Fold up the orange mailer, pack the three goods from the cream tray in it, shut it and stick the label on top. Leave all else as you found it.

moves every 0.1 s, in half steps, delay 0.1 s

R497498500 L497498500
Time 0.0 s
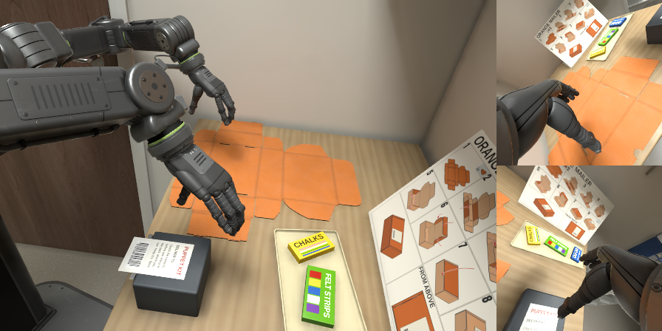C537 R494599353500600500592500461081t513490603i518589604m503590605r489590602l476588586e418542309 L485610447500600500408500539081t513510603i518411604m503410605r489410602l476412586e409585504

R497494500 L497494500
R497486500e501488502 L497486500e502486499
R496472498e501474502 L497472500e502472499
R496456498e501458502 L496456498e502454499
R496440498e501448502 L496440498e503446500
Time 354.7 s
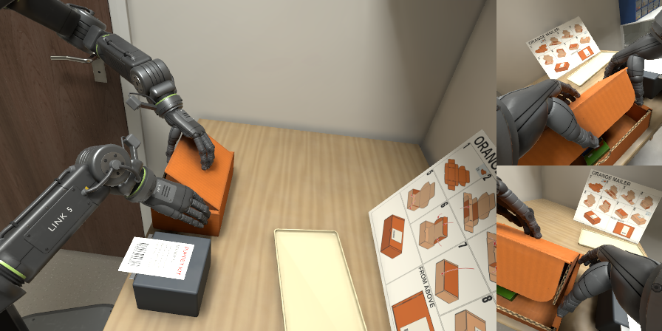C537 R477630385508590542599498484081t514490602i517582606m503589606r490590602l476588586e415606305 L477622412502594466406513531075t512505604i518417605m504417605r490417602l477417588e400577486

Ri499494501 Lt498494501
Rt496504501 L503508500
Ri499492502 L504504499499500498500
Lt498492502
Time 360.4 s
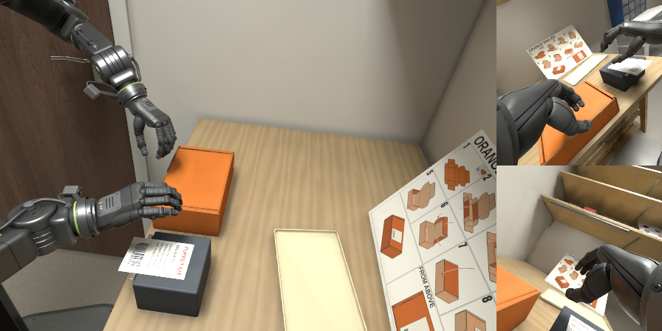C537 R474613368576554537557418502036t513515605i518563605m503564605r490564602l477565591e393598285 L458615412503595470407514534025t513480605i518442605m503441605r489442602l477440592e387572491

hold
hold
hold
hold
L497498497
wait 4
B493502495
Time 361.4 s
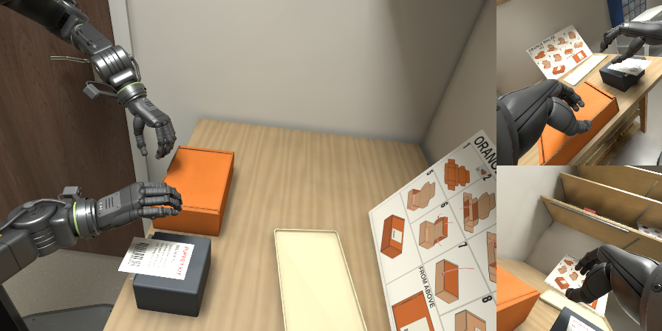C537 R474613368576554537557418502036t513515605i518563605m503564605r490564602l477565591e393598285 L457615412503595470407514534025t513480605i518442605m503441605r489442602l477440592e387572491

B480505485
B464510473
L486494499 B453513465
B448515461
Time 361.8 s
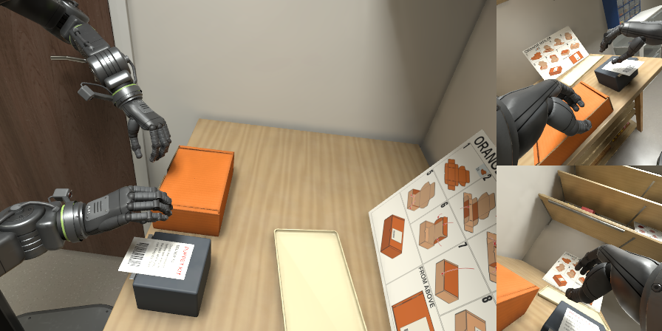C537 R465613363577554533558418499036t513515605i518563605m503564605r490564602l477565591e374597285 L450616408501595470409513539025t513480605i518442605m503441605r489442602l477440592e381572491

B451514463
B461511471
B476507482
hold
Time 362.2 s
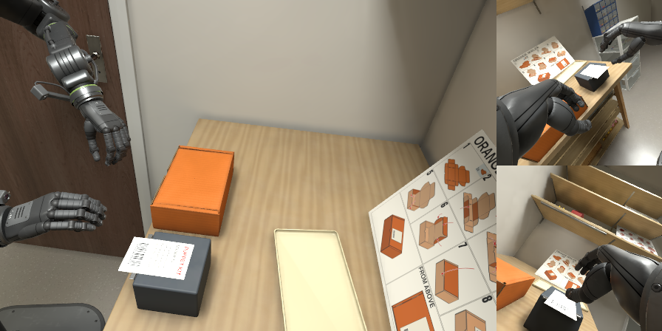C537 R442612357581553525556418494036t513515605i518563605m503564605r490564602l477565591e350598287 L432615402499595470413514547025t513480605i518442605m503441605r489442602l477440592e375572491

hold
hold
hold
hold
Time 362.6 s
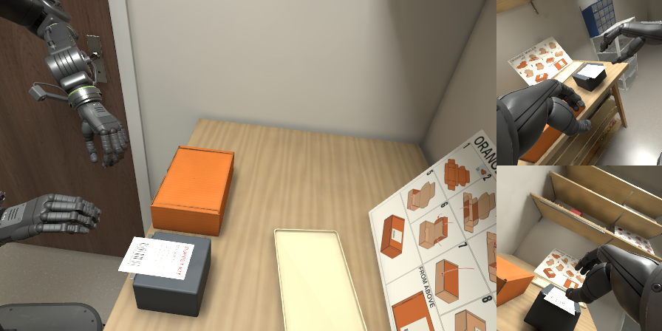C537 R443613356580554525557418493036t513515605i518563605m503564605r490564602l477565591e350598287 L434615402498595470413513548025t513480605i518442605m503441605r489442602l477440592e375572491

hold
hold
hold
hold
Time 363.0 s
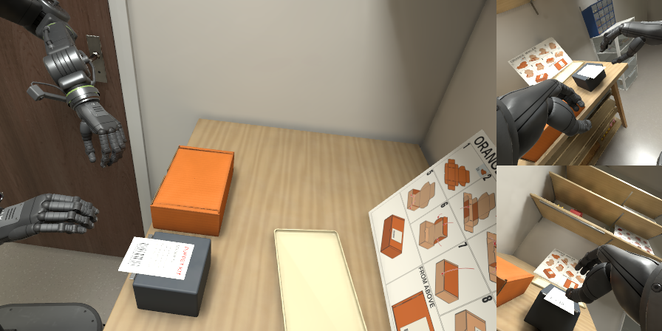C537 R442613357581554525557418493036t513515605i518563605m503564605r490564602l477565591e350598287 L432615402498595470413514548025t513480605i518442605m503441605r489442602l477440592e375572491

hold
hold
R509522498
R522546498
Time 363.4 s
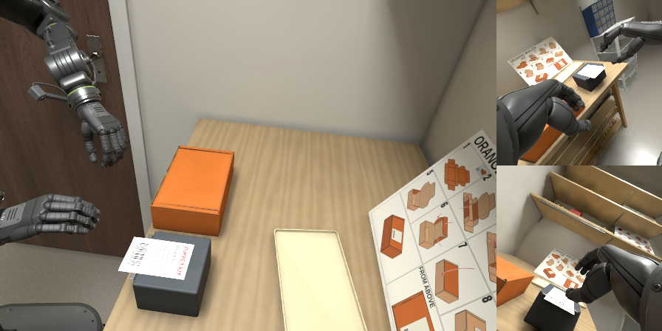C537 R443613357581554525557418493036t513515605i518563605m503564605r490564602l477565591e350598287 L433615402498595470413514548025t513480605i518442605m503441605r489442602l477440592e375572491

R531566497500498500500
R534572497
R536570496
R536564496
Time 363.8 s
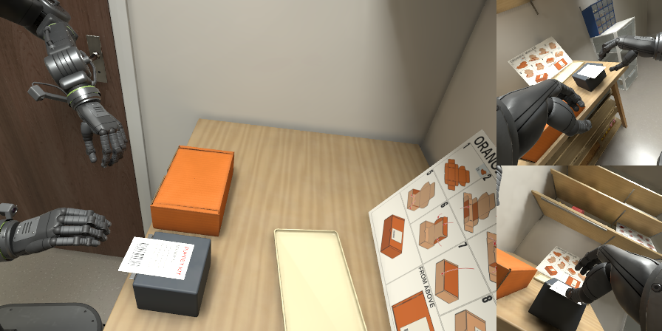C537 R447623356581554525557418494036t513515605i518563605m503564605r490564602l477565591e356600289 L433615402498595470413514548025t513480605i518442605m503441605r489442602l477440592e375572491

R537546495
R542526494
R543510493
R543502493
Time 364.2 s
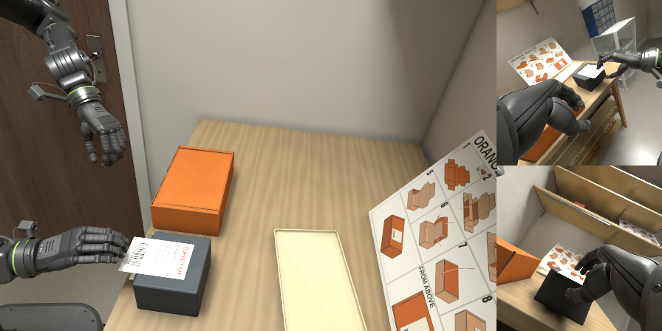C537 R454630356580554526557418494036t513515605i518563605m503564605r490564602l477565591e361602291 L433615402498595470413514548025t513480605i518442605m503441605r489442602l477440592e375572491

R529498494
R516498497
hold
hold
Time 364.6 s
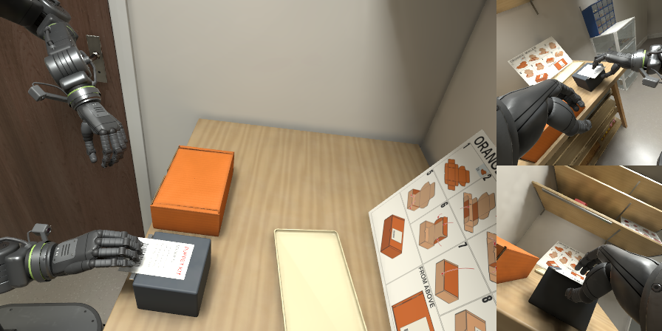C537 R459630355580554526557418494036t513515605i518563605m503564605r490564602l477565591e364602292 L433615402498595470413514548025t513480605i518442605m503441605r489442602l477440592e375572491

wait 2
Rt500503500i500497500m500497500r500498500l500497500
Rt500505500i500495500m500495500r500495500l500494500
Rt500505500i500495500
Rt500505500i500494500m500495500r500496500l500495500
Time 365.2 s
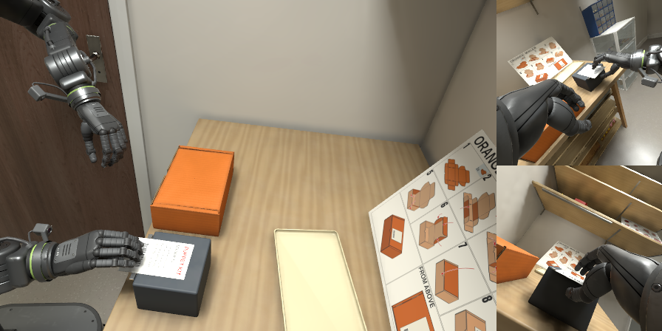C537 R459630355580554526557418494029t513518605i517560605m503560605r490561602l477561591e364602292 L433615402498595470413514548025t513480605i518442605m503441605r489442602l477440592e375572491

Rt500504500i500494500m500495500r500496500l500495500
Rt500504500i500494500m500495500r500496500l500495500
Rt500505500i500494500m500495500r500496500l500495500
Ri500494500m500495500r500496500l500495500
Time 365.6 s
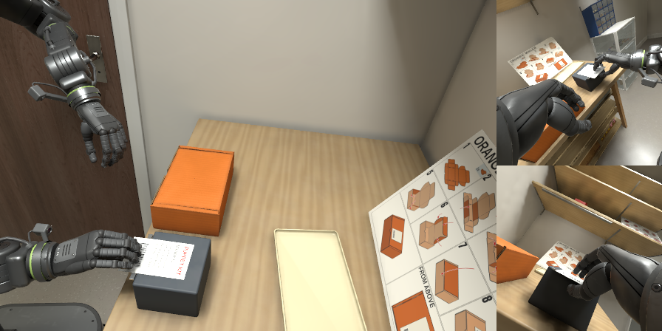C537 R459630355580554526557418494018t513523605i517553606m503554605r490556602l477556592e364602292 L433615402498595470413514548025t513480605i518442605m503441605r489442602l477440592e375572491

Rt500505500i500494500m500495500r500496500l500495500
Rt500505500i500494500m500495500r500496500l500495500
Rt500505500i500494500m500495500r500496500l500495500
Rt500505500i500495500m500495500r500496500l500495500
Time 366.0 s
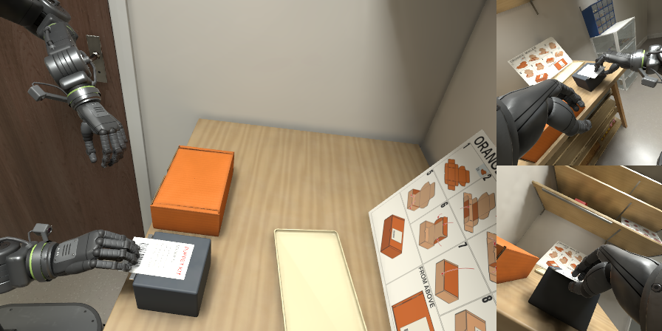C537 R459630355580554526557418494006t513529605i518546606m503549605r490551602l477549592e364602292 L433615402498595470413514548025t513480605i518442605m503441605r489442602l477440592e375572491

Rt500506500m500499500r500496500l500495500
Rt500503499i500497499m501498499r500495500l500495500
Rt501508497i500494498m501496498r500490500l500495500
Rt501509496r500499499
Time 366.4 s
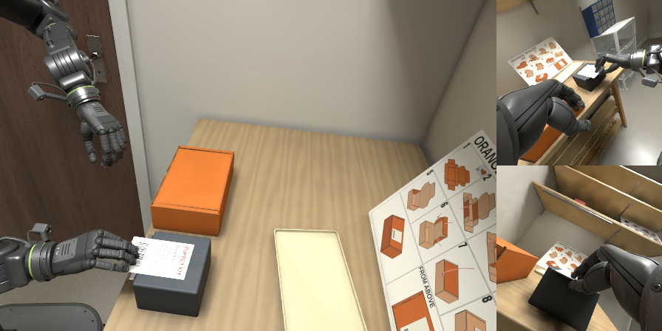C537 R459630355580554525557418494003t513530605i518544606m503548606r490548602l476544592e364602292 L433615402498595470413514548025t513480605i518442605m503441605r489442602l477440592e375572491

Rt501509497r500497499l501498500
Rt501509497i499495498r501495498
Rt501509497i499494498m500497499r500498499
Rt501511497r500497499
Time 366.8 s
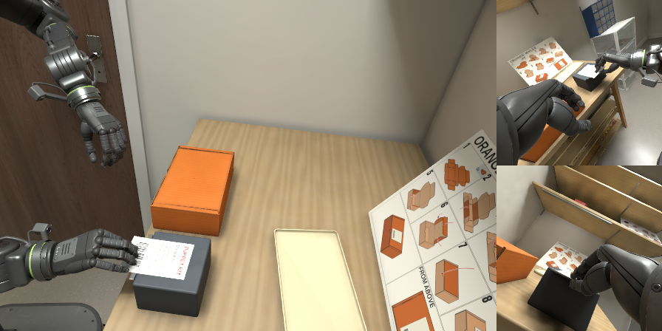C537 R459629355581553525556418494001t513531604i518542605m504546605r489547603l477542592e364602292 L433615402498595470413514548025t513480605i518442605m503441605r489442602l477440592e375572491

Rt501512496i499493497m500496498
hold
Rt501514495i499492497m500495498l500498499
hold
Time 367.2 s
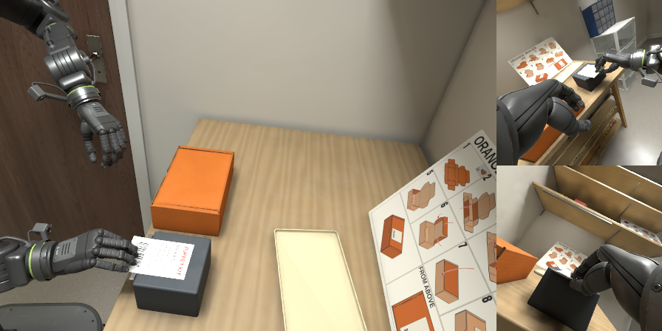C537 R459629355581553525556418494000t513532604i518542605m504546605r489547603l476542592e364602292 L433615402498595470413514548025t513480605i518442605m503441605r489442602l477440592e375572491

hold
hold
R496484498
R492464499
R480444501
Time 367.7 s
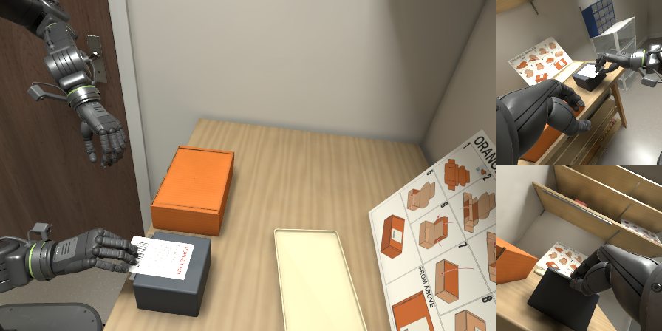C537 R459629355581554525557418494000t512533604i518541605m504545605r489546602l476542592e363602291 L433615402498595470413514548025t513480605i518442605m503441605r489442602l477440592e375572491

R463430502t502513495i498491496r501498499l501499500
R443420503t502509497i499492497m500498499
R430416507t502511496m500497498
R420412507i500491496
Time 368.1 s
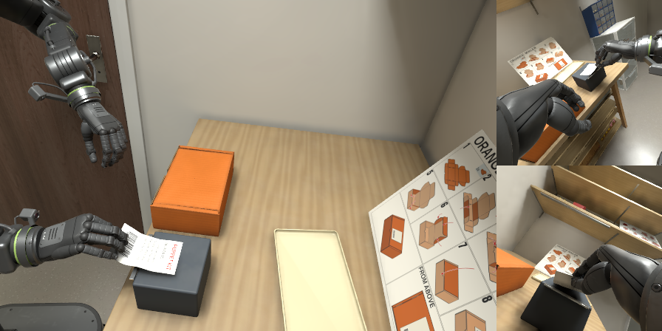C537 R453618356580554525557418494000t512534604i518541605m503544605r490544601l477541592e356600288 L433615402498595470413514548025t513480605i518442605m503441605r489442602l477440592e375572491

R421416509
R440438506
R464464504
hold
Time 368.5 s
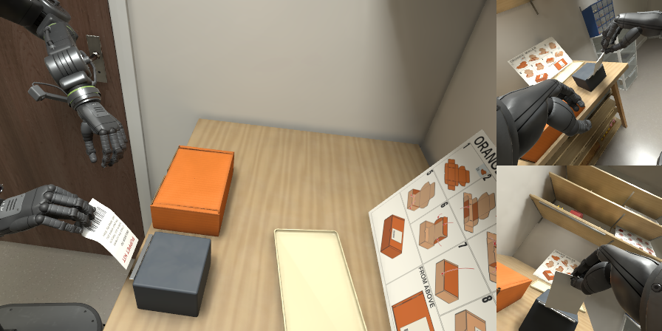C537 R442606357580554525557418494000t512534604i519541605m503545604r490543601l477540592e348597286 L433615402498595470413514548025t513480605i518442605m503441605r489442602l477440592e375572491

Rt502509497i498492497m500497499
R499498498t501507498i498493497m500498499r500501500
hold
R509500514 L515500508502508499500
